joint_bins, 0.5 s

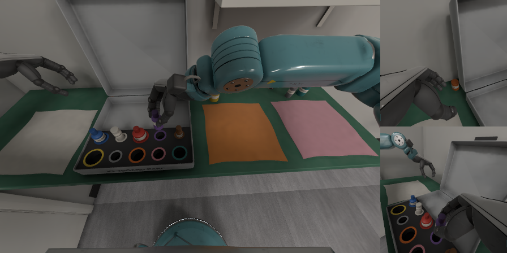R joints 114 26 -86 121 -110 53 -96, 449 87 120, -27 45 -85, 85 52 0, 19, tips 15 28 124, 22 62 125, 4 63 125. L joints 101 85 -71 102 97 -55 36, 583 393 122, 8 -49 -87, -99 -17 0, 53, tips 15 -13 124, 21 -81 125, 4 -81 126. Torso joints 115. Base. Camera 234 0 374, 59 0 -81, 0 -100 0

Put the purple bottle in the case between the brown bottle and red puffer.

115 126 120 130 107 124 134 12 128 128 128 128 128 128 128 128 128 128 128 128 128 128 128 128 142 128 128 128 128 128 128 128 128 128 128 128 128 128
